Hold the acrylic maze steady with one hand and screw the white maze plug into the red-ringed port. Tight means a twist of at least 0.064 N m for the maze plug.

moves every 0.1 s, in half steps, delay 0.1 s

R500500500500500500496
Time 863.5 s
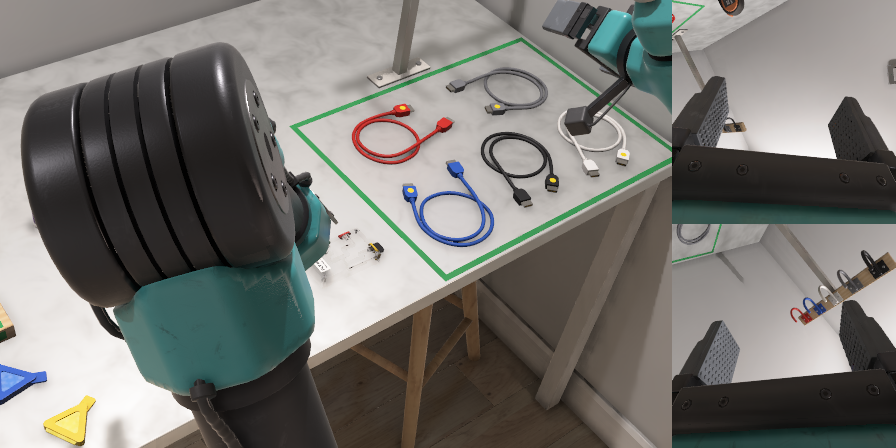C545 R592655491468541586416446495094 L478679431472542587411454494094

R494504499501494494500 L500502502498500500500
R486510497503486486495 L498504504496502500500
R473520493505476474500 L495506508492506497500
R459530488508464461496 L493508511488508497500
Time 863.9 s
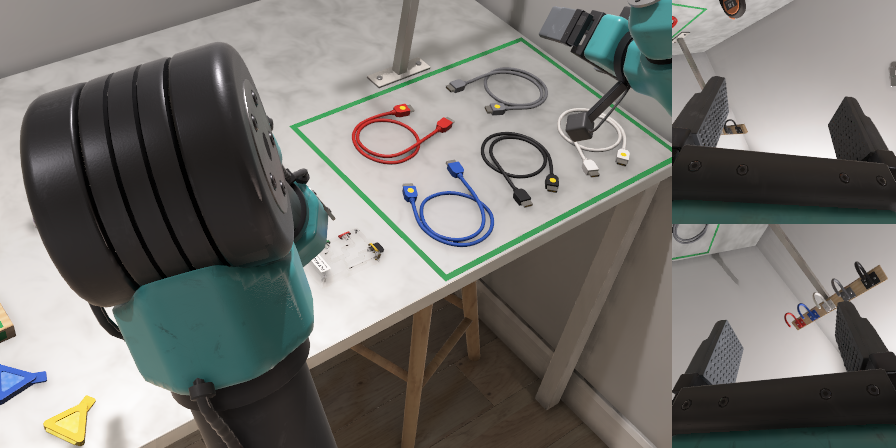C545 R589656491465542584413452488087 L478680431474544586411454496094

R447540484513450449500 L488512515485510494500
R440548480516438441496 L488514517483512494500
R436552477519432438500 L488514519481516494500
R434554475523428438497 L488514519481518492497
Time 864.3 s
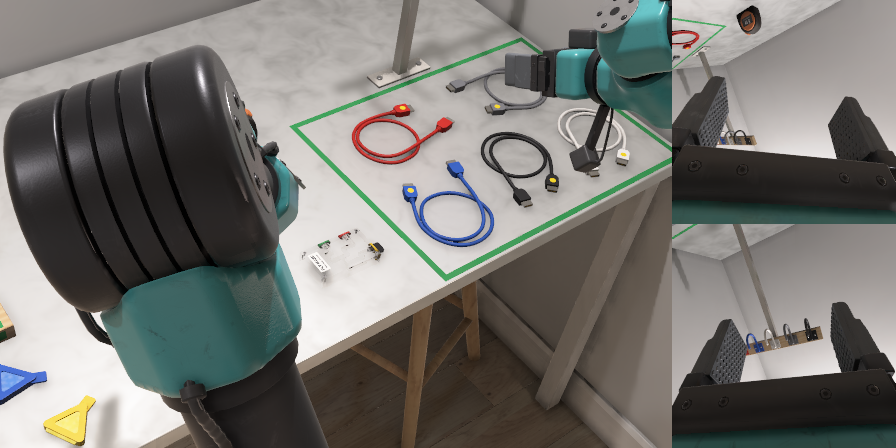C545 R578666487452551572414491449079 L476683435482555582410458509094

R434552475524428442500 L488512517483516490500
R438552475526428446500 L490512517485516490500
R448544480523436454496 L492510515489516493500
R458534483518450466500 L493510511490512495500
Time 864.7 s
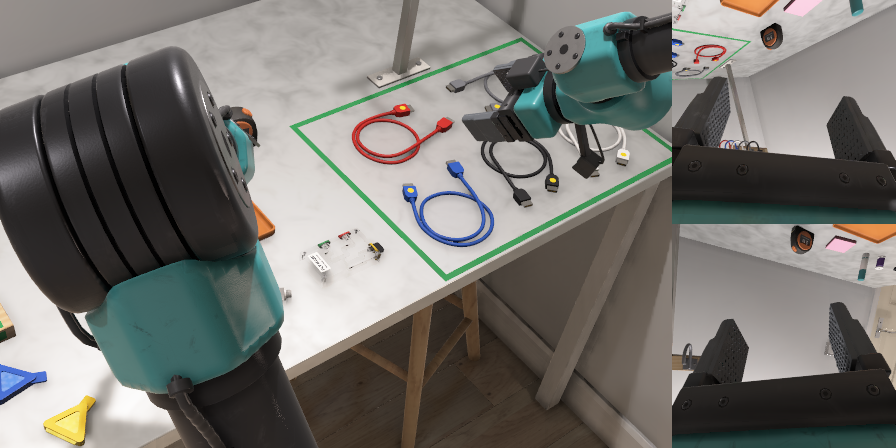C545 R564677482443562553458533416072 L473685439496565576409466525091

R467524486514462477500 L495506508492510495500
R473520489512466481500 L495504508494508495500
R471522489512466481500 L495504508494508495500
R473522489512464481496 L497504510494508495500
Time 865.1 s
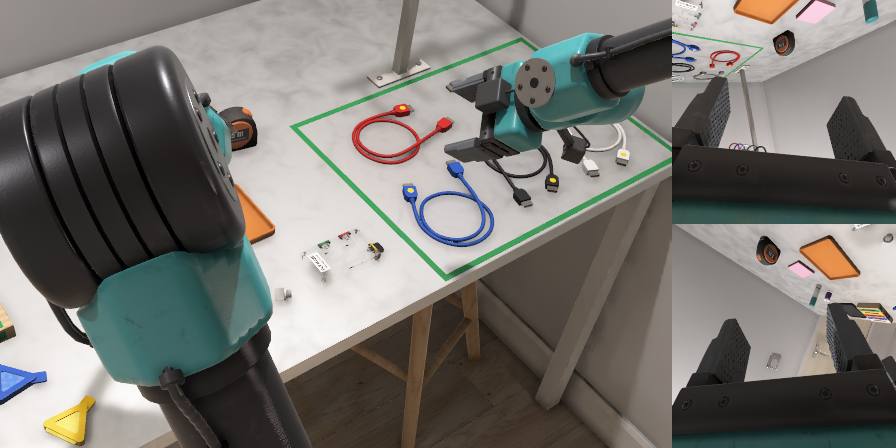C545 R557683479441569543491547412072 L472687440504569572410471533091

R473524489512462483500 L495506508496510496500
R473524489512462483500 L495506508496510496500
R469524487514458481500 L495504508496510496500
R465528484514454479497 L495504508494508495500
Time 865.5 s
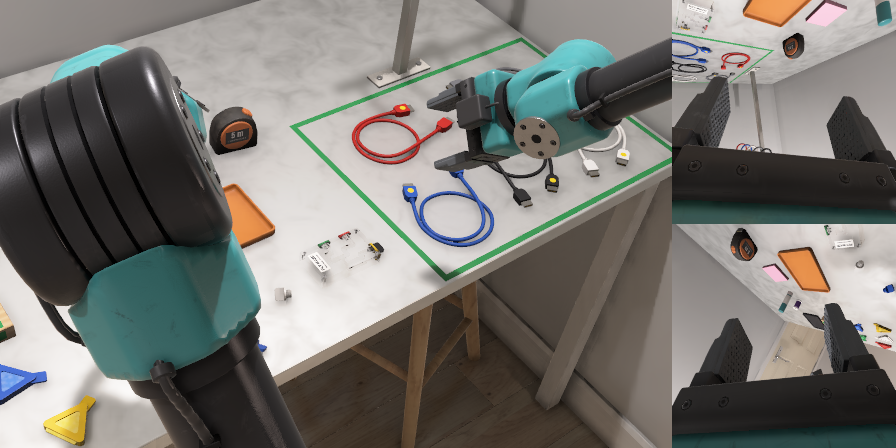C545 R552687478442573535518554418068 L471688442511571569412475540091

R471526487512462483500 L495504506496508496500
R477520488511468487500 L499504506498508496500
R481516490509472491500 L497504506498506496500
R485514494509474491500 L497502506496506496500
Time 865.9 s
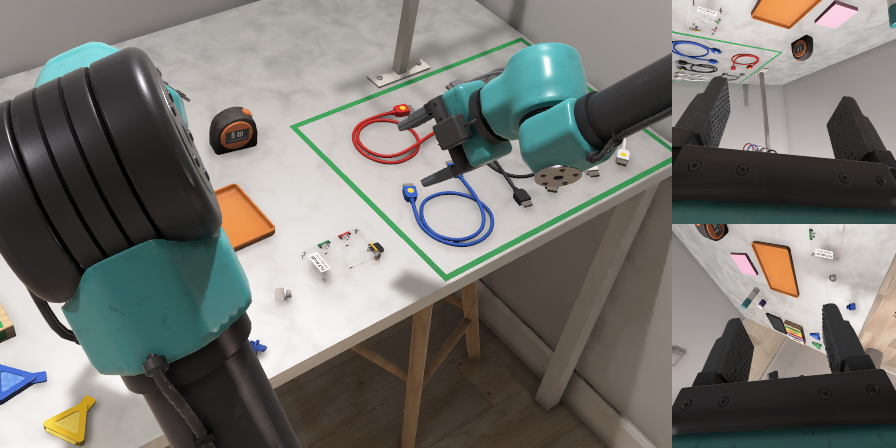C545 R546692475443577527546557432065 L470689443518572567414479546091

R485516494509476491500 L498502504496506496500
R485516492509478491500 L496502504498506498500
R488512495505484494500 L496504504498506498500
R496504500502492498500 L498502504498504498500
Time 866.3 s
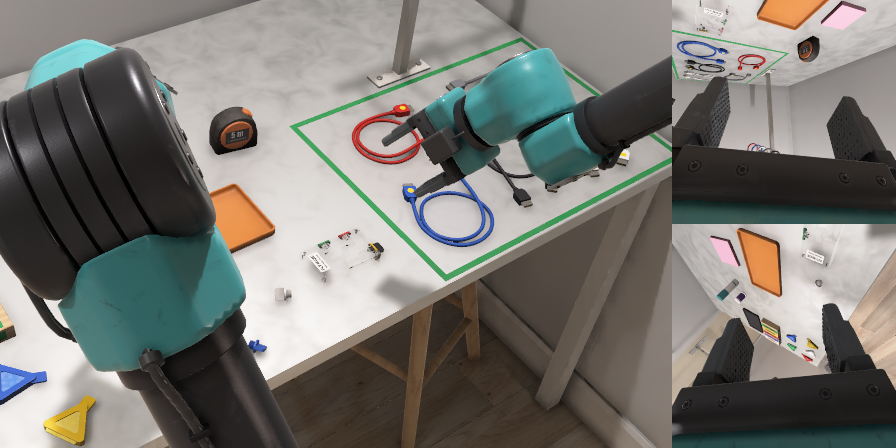C545 R543695473444580522560558445065 L470689444523573564416482550091

L500500502
hold
R500500500
hold
R500500500500500500481 L500500500500500500497
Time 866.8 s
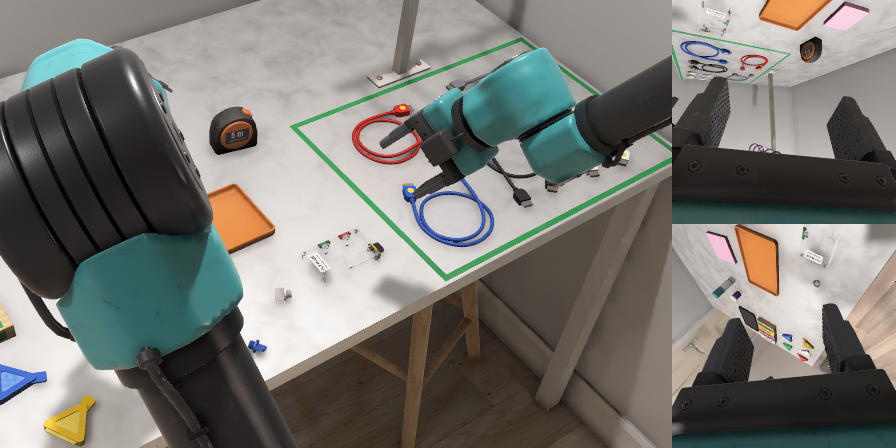C545 R543696474444580521561558446065 L469690445524573564416483551091

R496502500502496498500 L500500502500502498500
R492506499509490495500 L500502504498504498500
R488512499513486491500 L498504504498504498500
R486514497515484490500 L498502504498506498500
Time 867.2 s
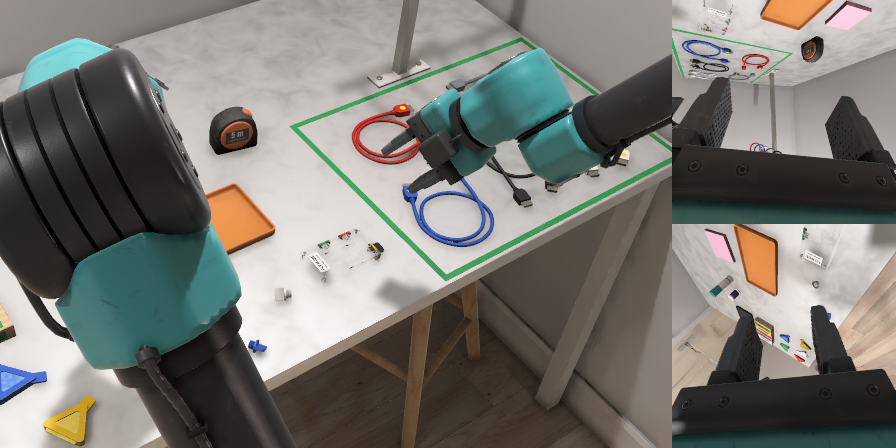C545 R542696473444580522564558450046 L469690445525573563417484553088

R484512496515482488500 L498502504498506498500
R482512496515482488500 L498502504500506496500
R486510501513484489500 L498502504500506496500
R490508499511486491500 L498502504
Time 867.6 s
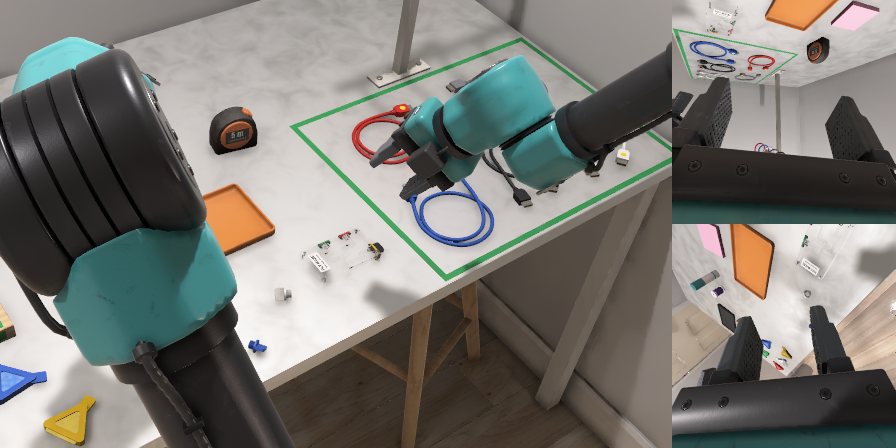C545 R538699473449582524575557466046 L469690446530573561419486556088

R492508495507488491500 L500502504498502498500
R490508495507488493500 L498502502498504498500
R492508499507488491500 L498502502
R492508499507488491500 L500502502500504498500
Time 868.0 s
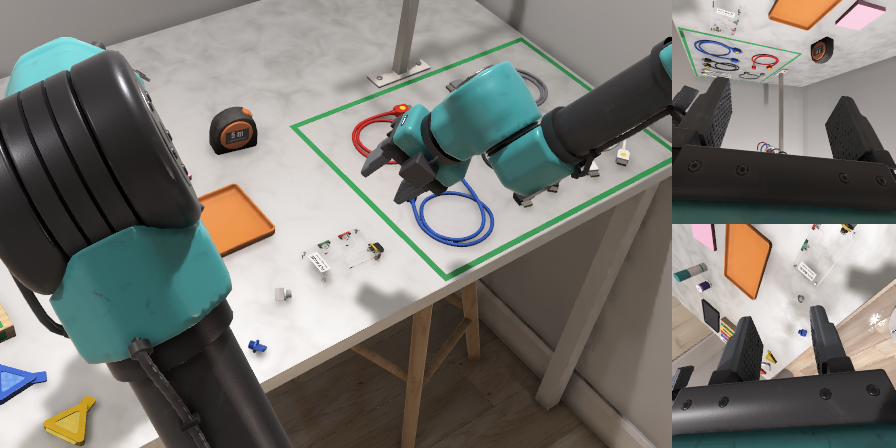C545 R536701472451583525581554477046 L469691447533573560420488559088

R490508497507488491500 L500502504500504498500
R490506497507488491500 L498502504498504498500
R490508497507486491500 L498500502498504498500
R482516496514476481500 L498502504500508496500
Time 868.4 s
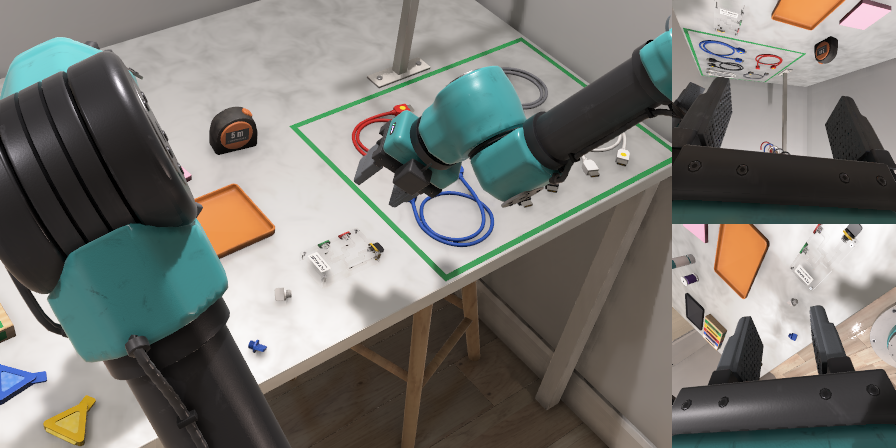C545 R535703472454585526586550488046 L468691447535573558421489561088

R475524493521462474500 L497504508499510494500
R469530489521454468500 L493506509499512494500
R469530489522452466500 L495506510499514494500
R465530488520450466500 L493506509499514492500
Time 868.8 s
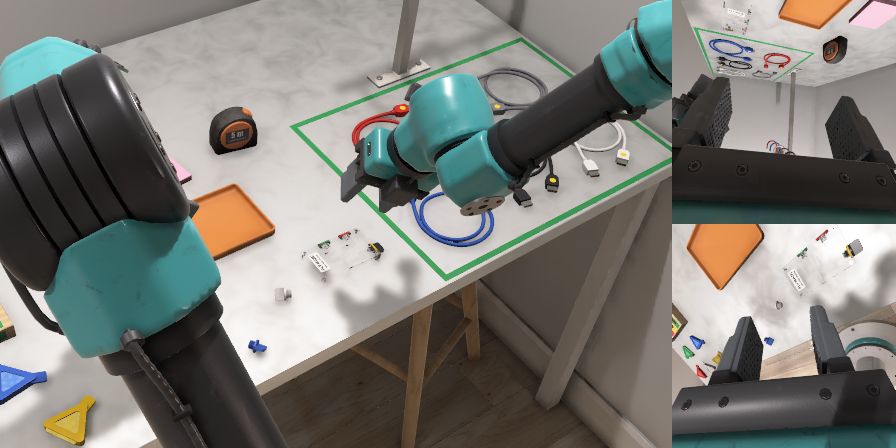C545 R530707470463589526593534517046 L468692449542572555426492567088

R467532488516448463500 L497504510501516490500
R463534486514444463500 L493504509501516490500
R463534488510442465500 L493508509501516492500
R465534488508442467500 L495508510501514492500
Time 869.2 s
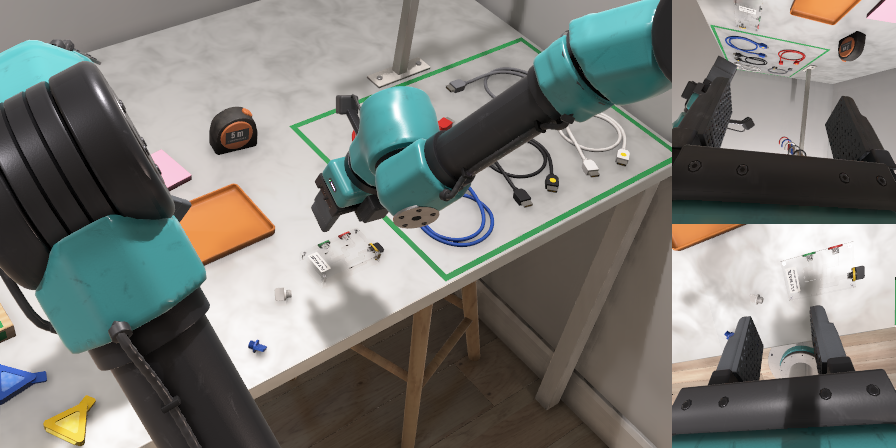C545 R522714468476594525583506555046 L466693451553569549434497575088

R463532486503442468500 L497510508503512492500
R461534484497440468500 L495512508503512494500
R461536484493438471500 L495518506500508496500
R460538484488436477500 L498522504500506496500
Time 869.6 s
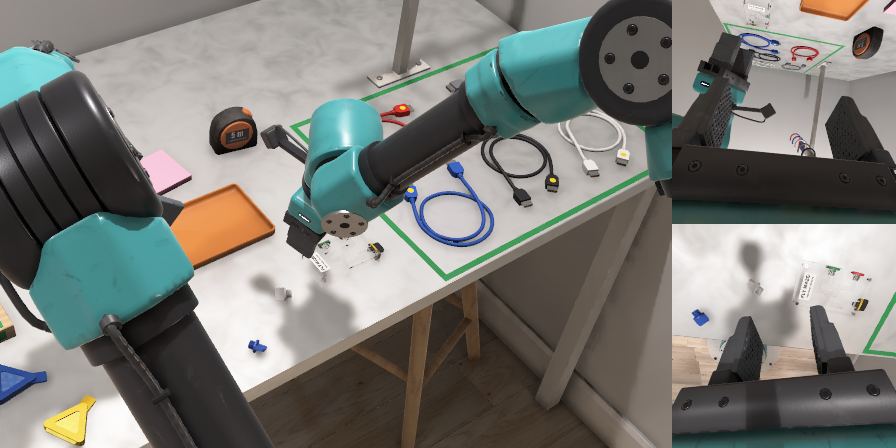C545 R514722465490598520551488585046 L465695452561565545441499581088

R462538482486440480500 L498526502
R464540482485444486500 L500530500
R471538485487454491500 L500528500
R479538490488466495500 L500526500
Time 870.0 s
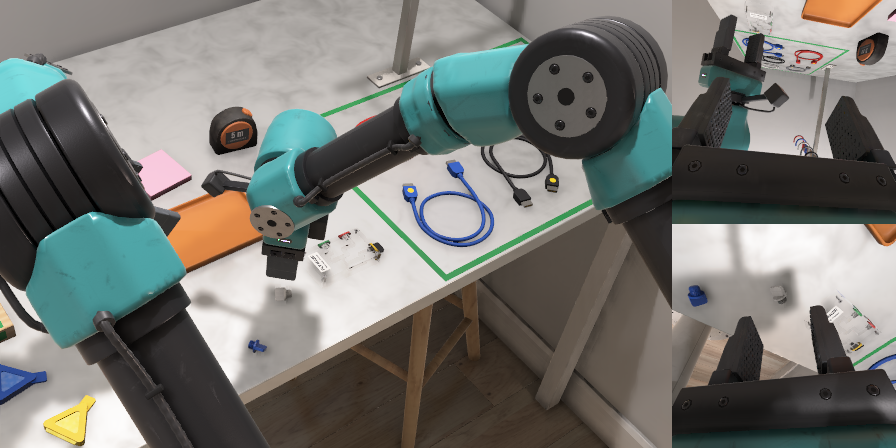C545 R506730461498600507507493600046 L465700453563564543443500582088

R487532493492480497500 L500520500
R494526497496490500500 L500512500
R498516500 L500508500
R500508500500498500500
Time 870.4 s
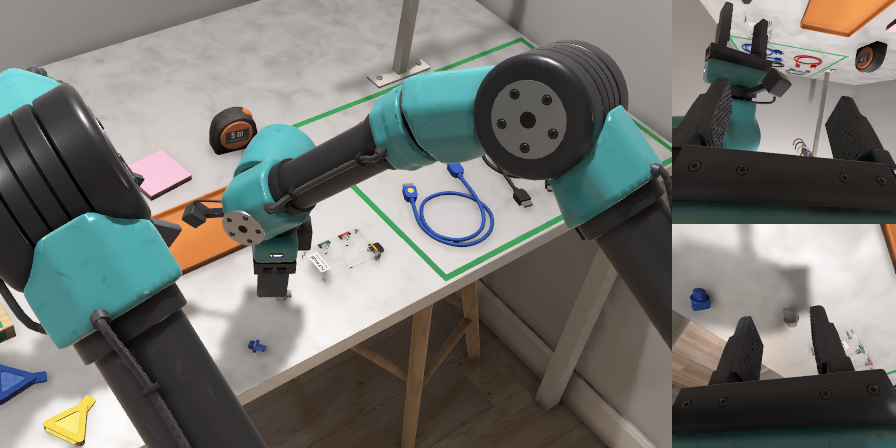C545 R503737459500600500489500599046 L465705453563564543443500582088

L500500500
hold
hold
R502506502500500500490
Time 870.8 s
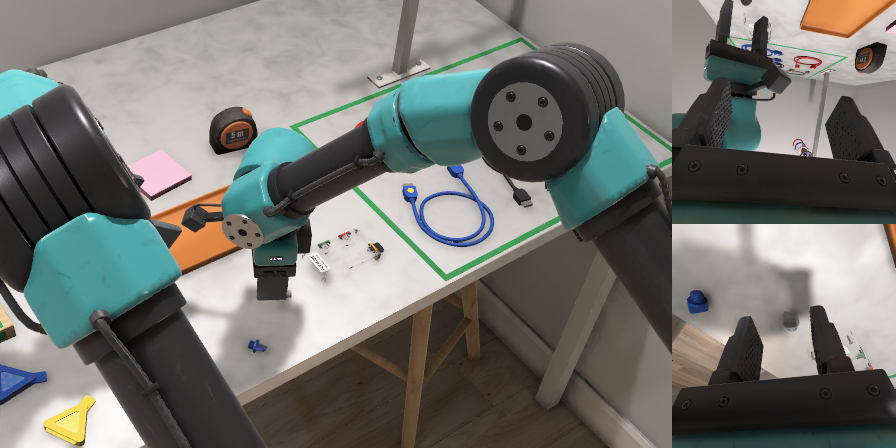C545 R503738459500600500488500599046 L465705453563564543443500582088

R504514502
R504524504
R504528504
R504528504
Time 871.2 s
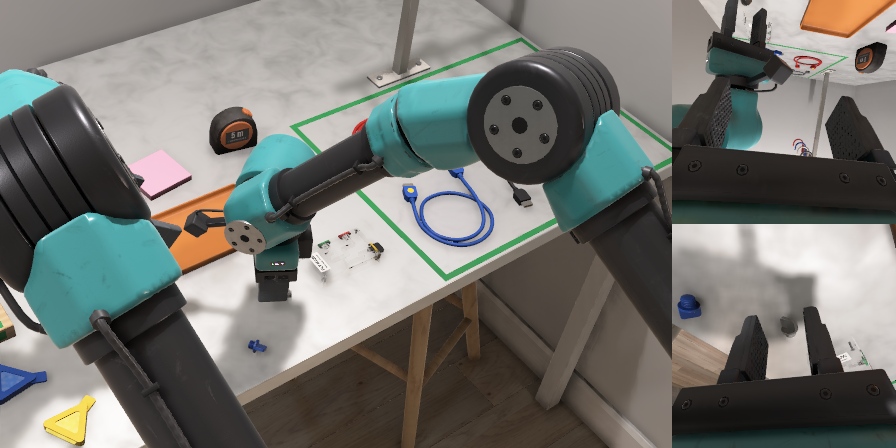C545 R503742460500600500488500599036 L465705453563564543443500582088

R502526502
R500520502
R500512502
hold
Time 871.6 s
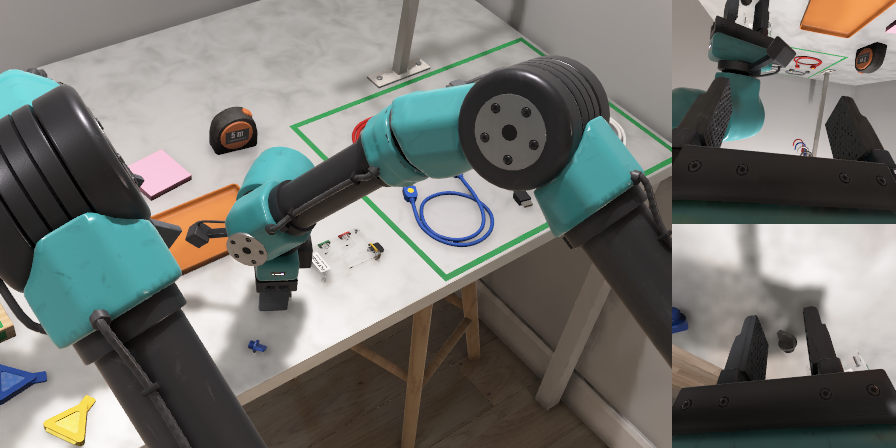C545 R504747461500600500488500599036 L465705453563564543443500582088

hold
hold
R500502500
R500506500
R500510500
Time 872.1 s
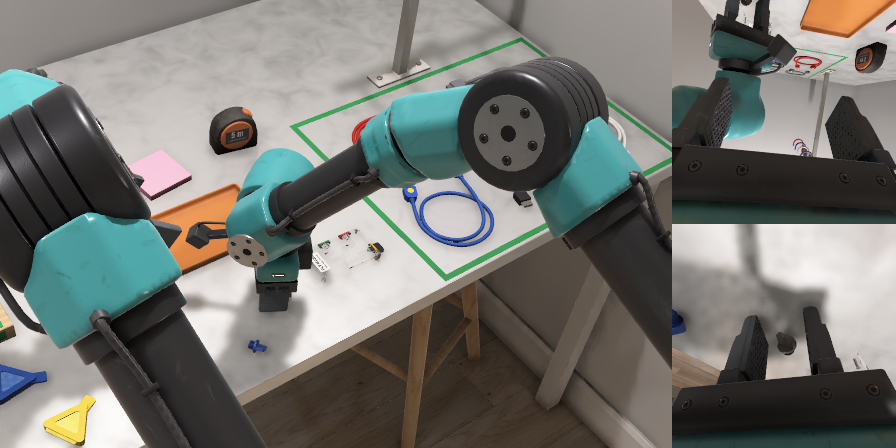C545 R504748461500600500488500599036 L465705453563564543443500582088

R500510500
R500510500
R500500500
hold
hold
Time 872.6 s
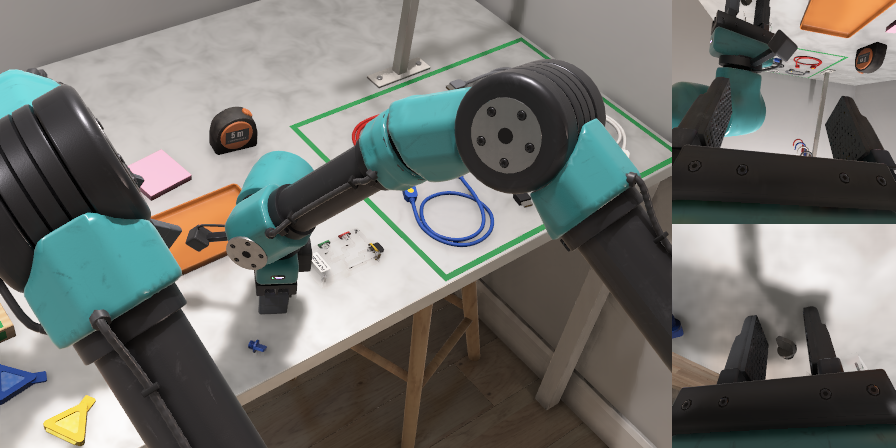C545 R504748461500600500488500599036 L465705453563564543443500582088

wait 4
R502498498500498500464
hold
hold
hold
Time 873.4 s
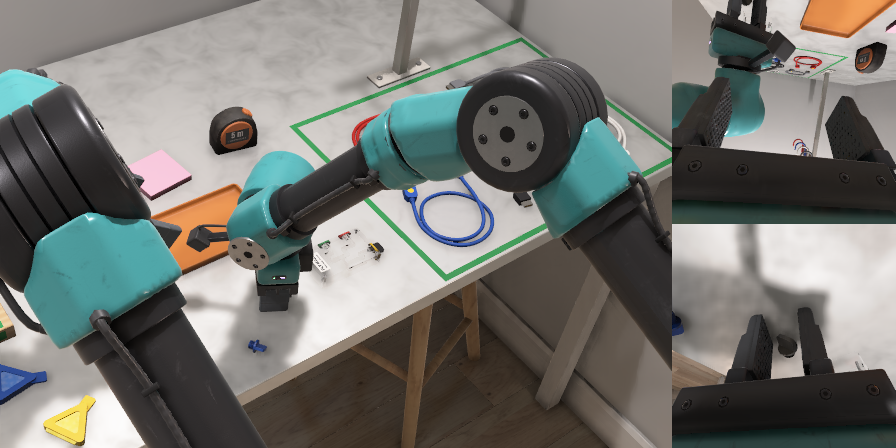C545 R504748460500600500487500599023 L465705453563564543443500582088

hold
hold
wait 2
R500490500
R500478500500502502500
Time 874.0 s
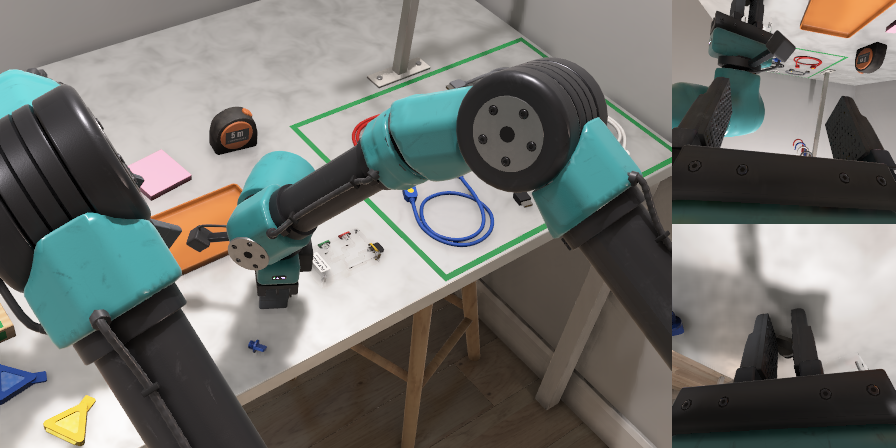C545 R504748460500600500487500599017 L465705453563564543443500582088

R502466502501504506500
R506458503501506512500
R510458505502510522500
R513464507503516530500
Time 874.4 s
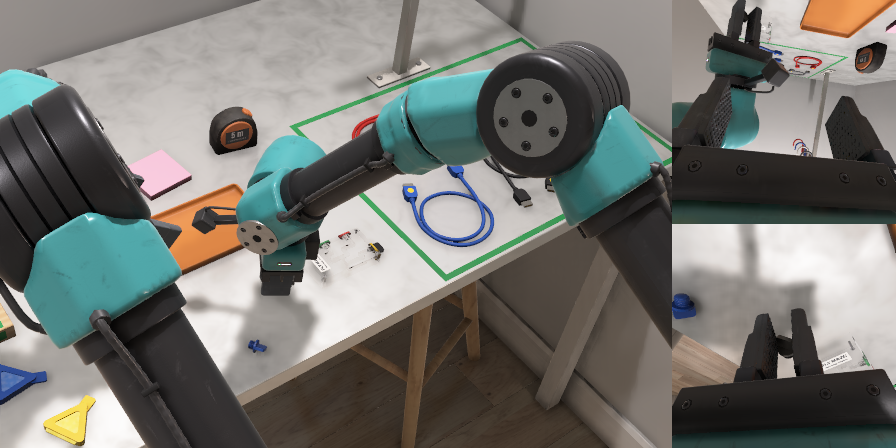C545 R505740461493600501491498600017 L465705453563564543443500582088

R515470508504522537500
R517472506504526543500
R521472508501526544500 L502500500
R521472508499526544500 L506502503
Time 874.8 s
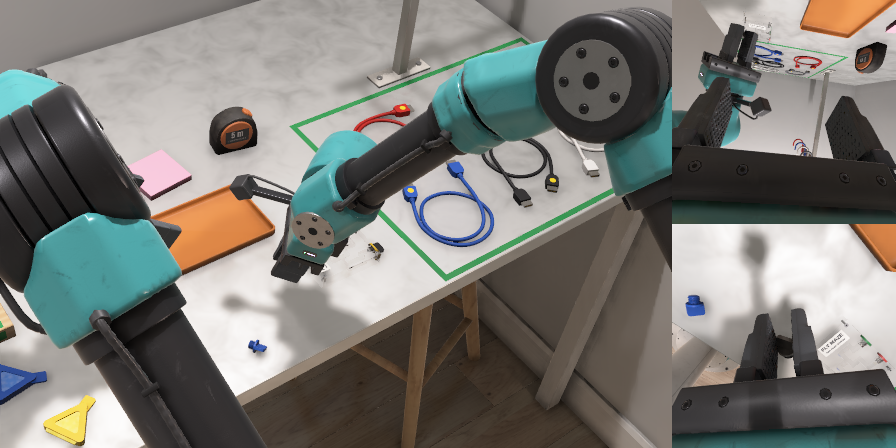C545 R508734462466594507509495599017 L465705453563564543443500582088

R519472508499528546500 L515506506
R521472508499528546500 L529512511500500498500
R523472507499526546500 L548522519
R523470509499526546500 L567530527500500498500
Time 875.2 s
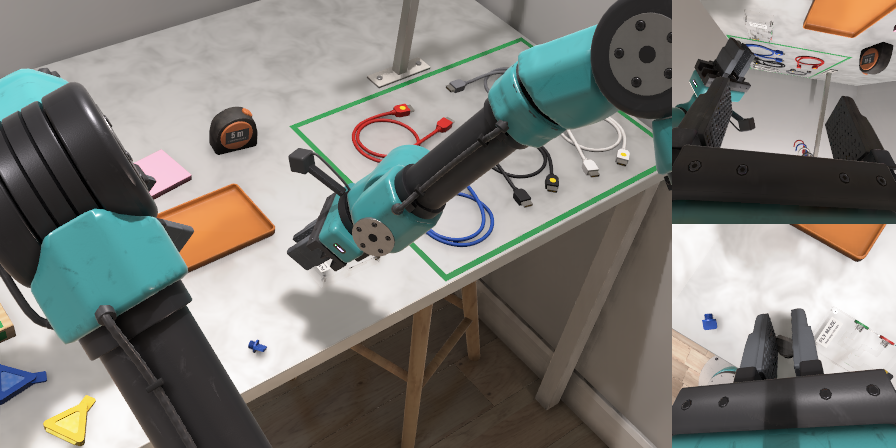C545 R513728464439578517530502595017 L469707455564564543443501582088

R525470509497526546500 L581534531
R523468509497526548500 L585536533498500498500
R525468511497524548500 L587538533
R525470511497522548500 L587538533
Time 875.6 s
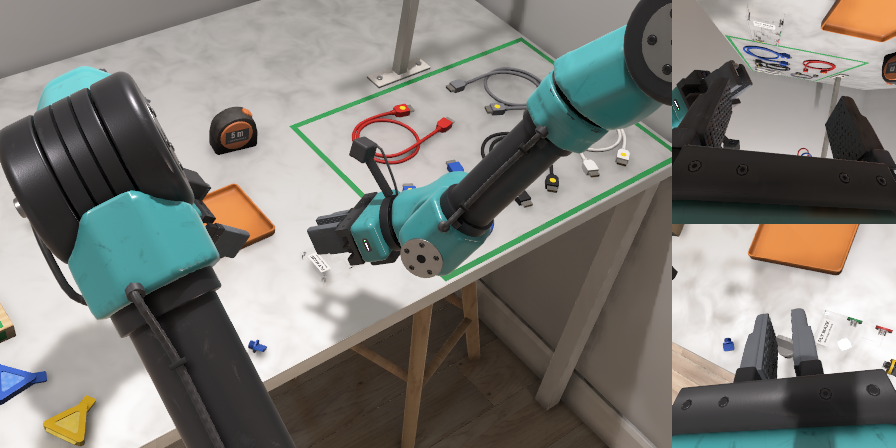C545 R518721466421553530545517588017 L487715462565563543443502582088

R525470511497522548500 L589538534
R525470509497522548500 L587538533
R527470509497522548500 L583536533502500502500
R527470509499520548500 L579538531
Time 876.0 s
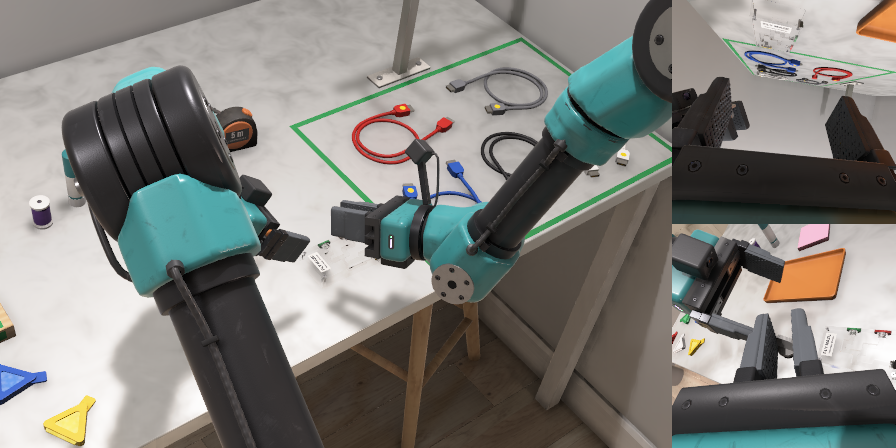C545 R524714468413524543549536579017 L506723469565563543444502583088

R527470511501518548500 L568538523500500502500
R525470509501516548500 L552536518500500502500
R523472507501514544500 L531528511
R523476507504512541500 L513520505
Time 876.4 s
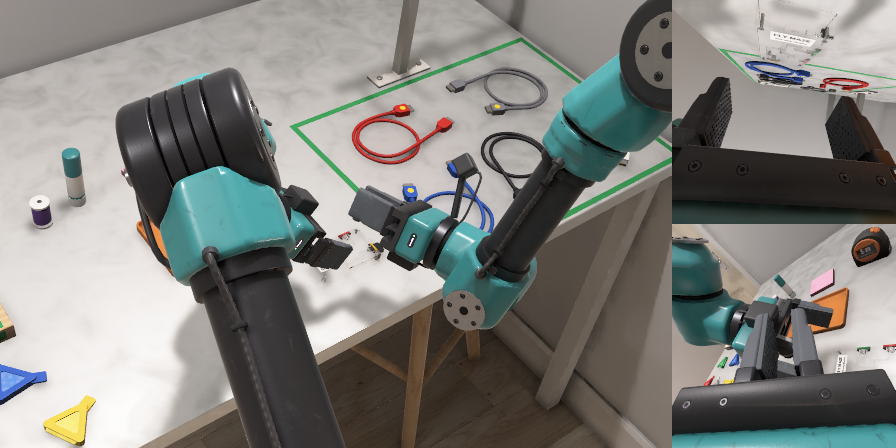C545 R530707470416494555544553573017 L519731474564564543444501583088

R518484504503508530500 L504510502
R512490503502504520500
hold
hold
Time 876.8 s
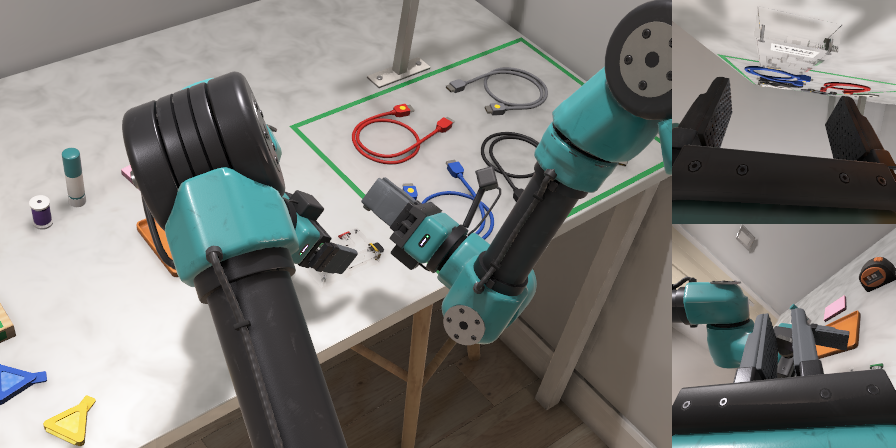C545 R533704471422477559536560571017 L520733474563564543444501583088

hold
R500500500500500500500
L500502500500500500488
L502508502
L502518502500500500490
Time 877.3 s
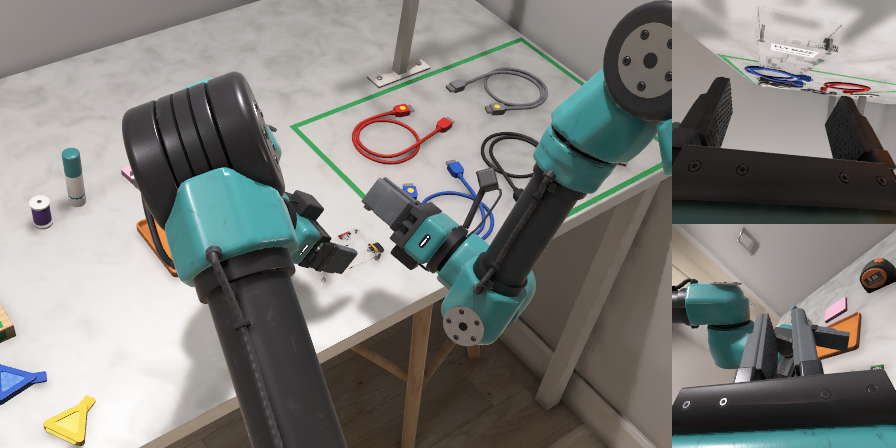C545 R533704471422477559536560571017 L520733474563564543444501583083

L504528502
L504536502500498500500
L504538502
L504532502
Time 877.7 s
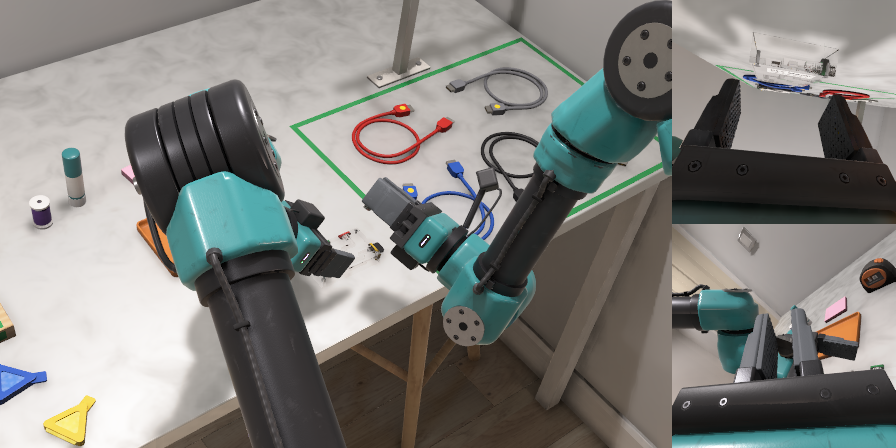C545 R533704471422477559536560571017 L521739475563564543443501582073

L504524502
L502516500
L498508500
hold
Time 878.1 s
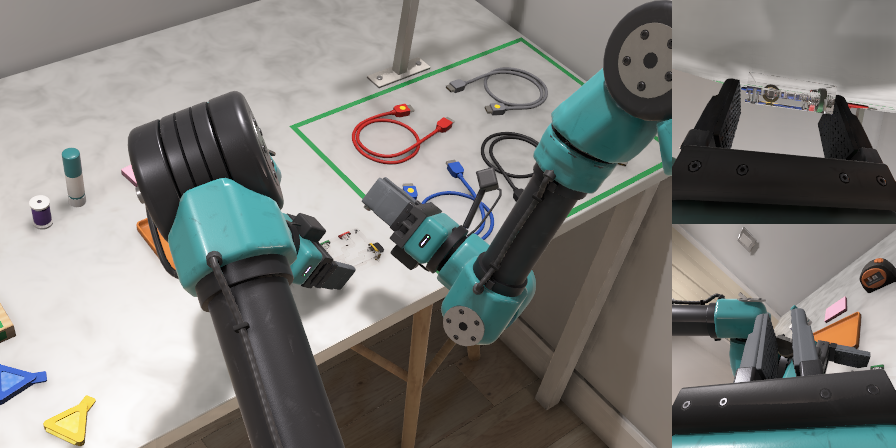C545 R533704471422477559536560571017 L522744475563564543443501582073

L500500500
L502498500500500500460
L500500500500500500460
L500500500500500500460
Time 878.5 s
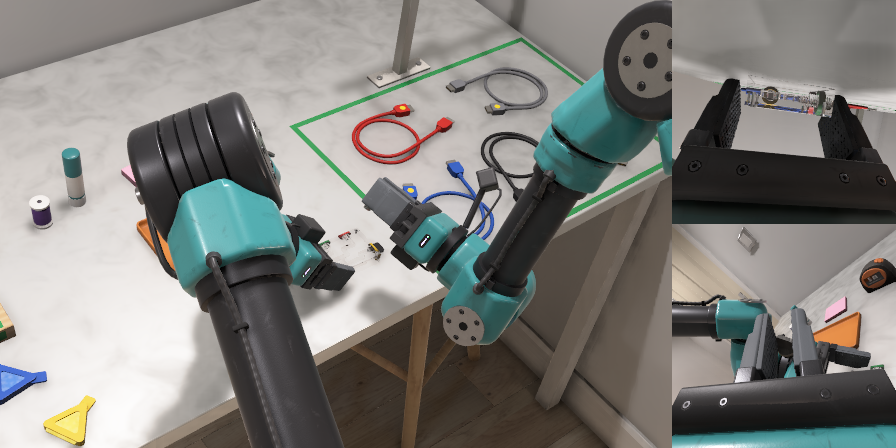C545 R533704471422477559536560571017 L522744475563564543443501582072

L500500500500500500460
L500500500500500500490
L500500500500500500490
L500500500500500500490
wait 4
R496500500 L500490500
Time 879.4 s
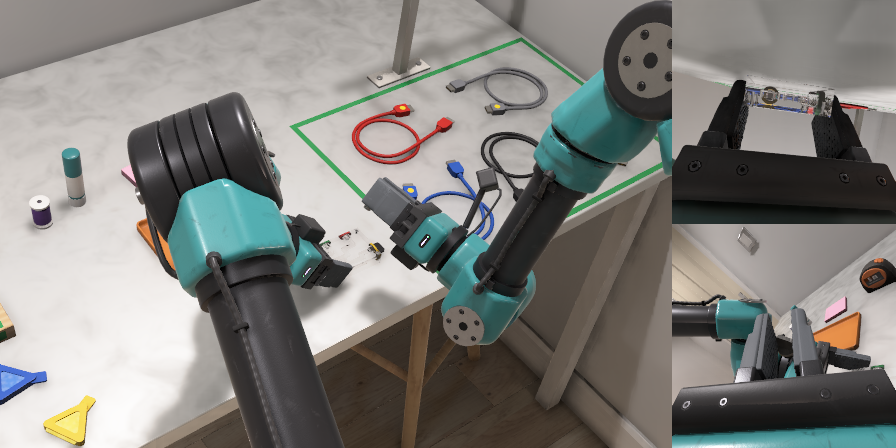C545 R533704471422477559536560571017 L522744475563564543443501582060

R492500499 L498478500502502502500
R486500499 L494462499508506505500
R482502498 L490452497511510507500
R478502498 L485448492519518512500
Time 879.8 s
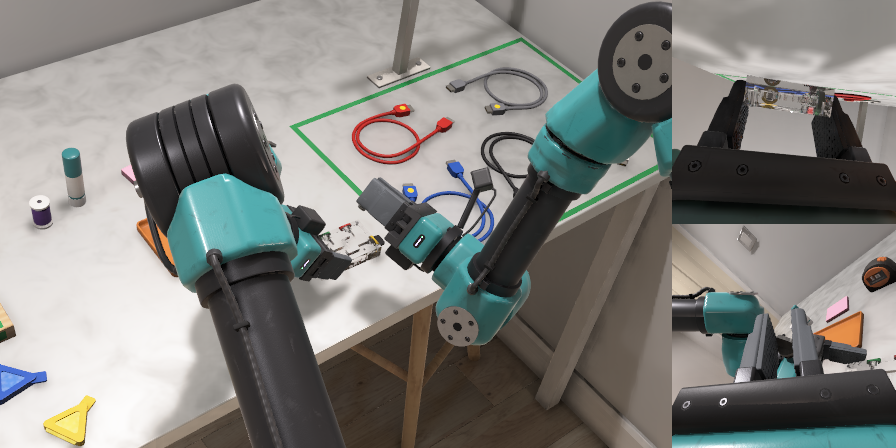C545 R531704470422477558536560572017 L521739475563564544445496584060

R476502497 L479450490528526519500
R472504497 L471454487534532524500
R472504497 L469458487536534524500
R474502497 L469460485537536526500
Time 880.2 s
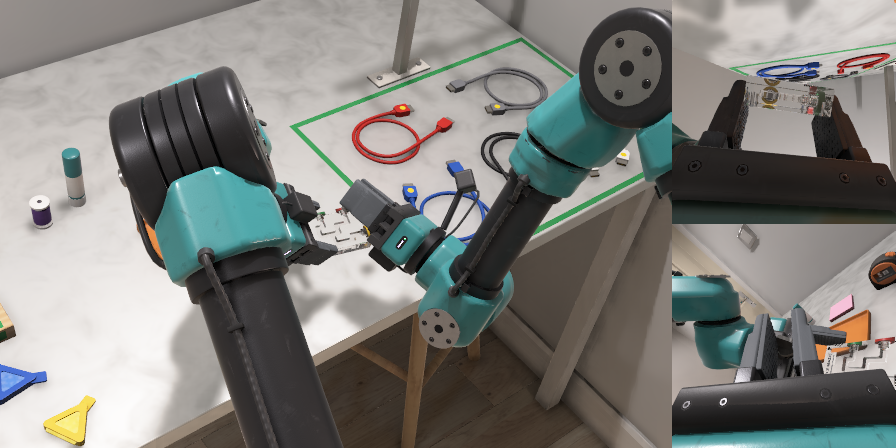C545 R526705470422477559536560571017 L516728473562564545466471589060

R476502497 L469462487537536526500
R478502500 L467466486537536526500
R480504500 L467470484537534528500
R484504500 L469472485535534528500
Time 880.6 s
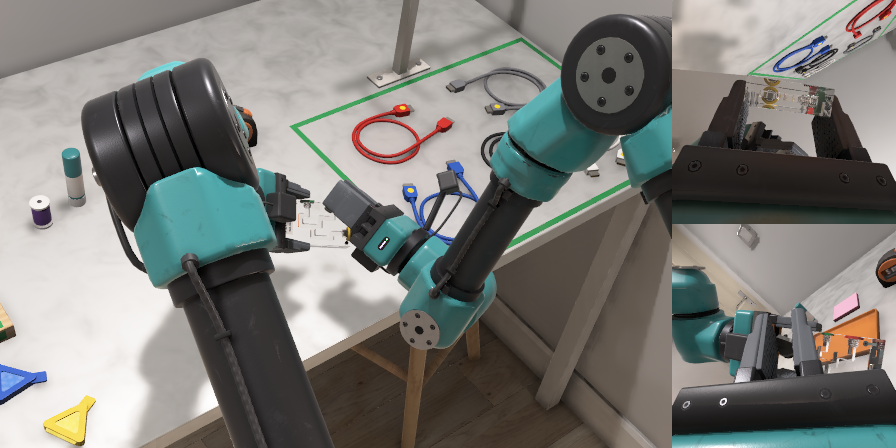C545 R521705470422476559536560572017 L509721469562564546498442582060

R486502502 L467474484535536528500
R487502505 L467480484535536528500
R488502503 L469482487533534528500
R490502503 L473486489529530525500
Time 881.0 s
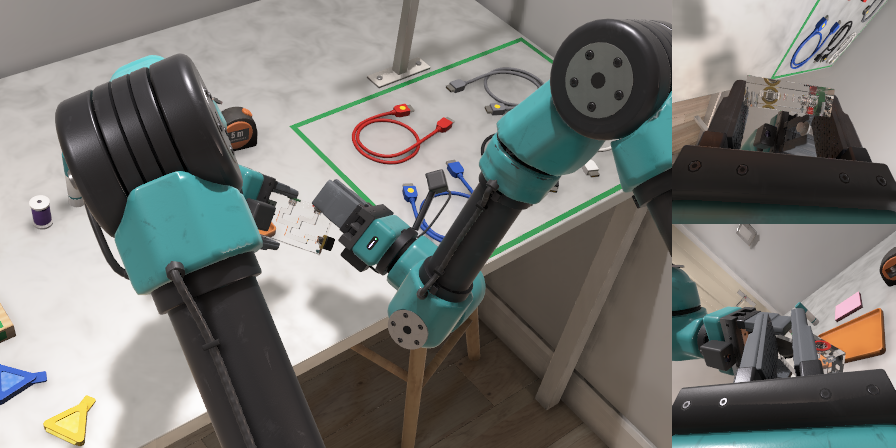C545 R517706470422477559536560572017 L502716466560564547532426560060

R490502503 L477488490526526521500
R490502503 L485492492517518514500
R490502503 L490494495509510507500
R494502503
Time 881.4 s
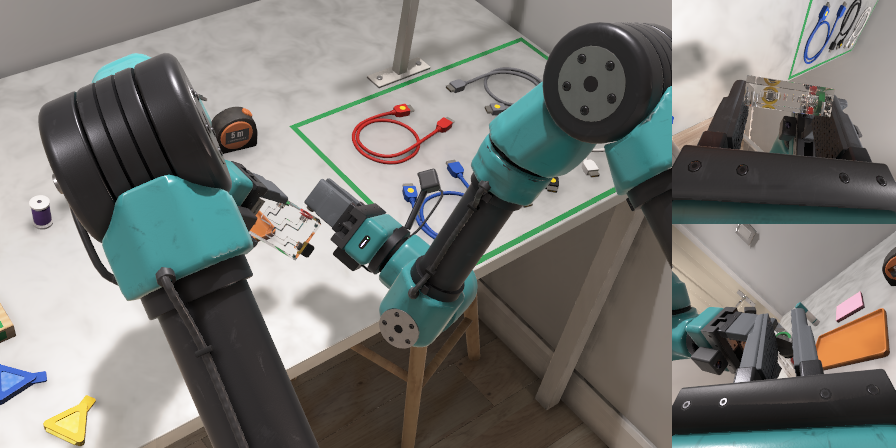C545 R515706471422477559536560572017 L498713464559565547551424540060

R496502502 L498500500502502500500
hold
hold
hold
R500504502
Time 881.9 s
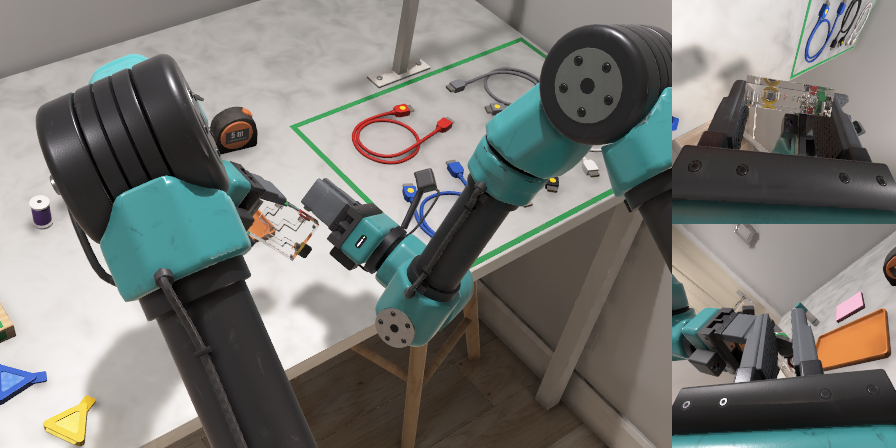C545 R514706471422477559536560571017 L497713464560565547552424539060

R500508502
R500510502
R500508502500502500500
R500508500
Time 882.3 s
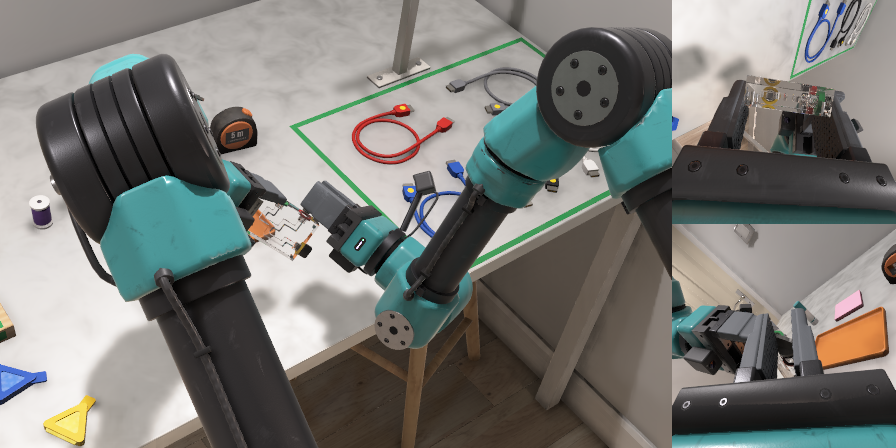C545 R514708472422477559536560571017 L497713464560565547552424539060

R498506498
R496504498
R496504498
hold
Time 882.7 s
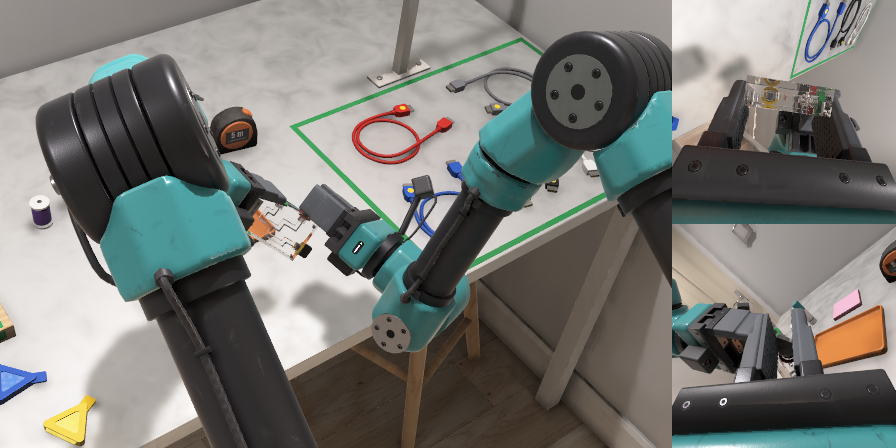C545 R514709471423477559536560571017 L497713464560565547552424538060

R498502500498500498500 L502498500
R498502500494506495500
R498502500491514491500
R498504500485522488500
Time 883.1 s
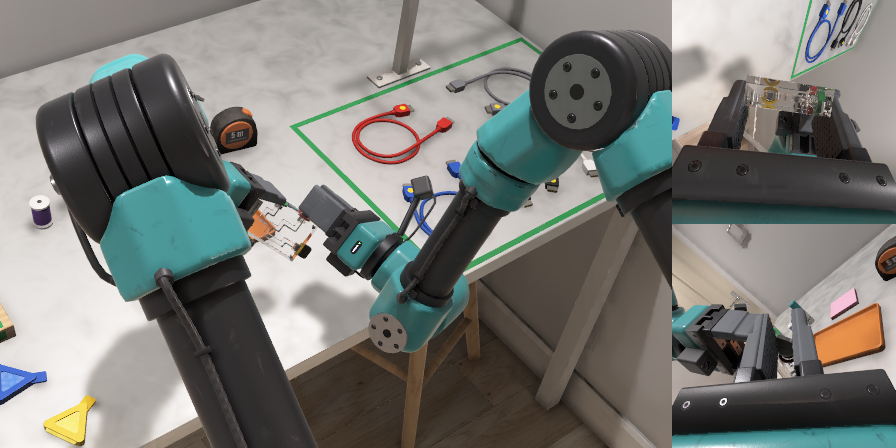C545 R514709471425480563540561568017 L497714464560565547552424539060

R500504502481526486500
R500502500481528486500
R500502500481528486500
R500504500481528486500
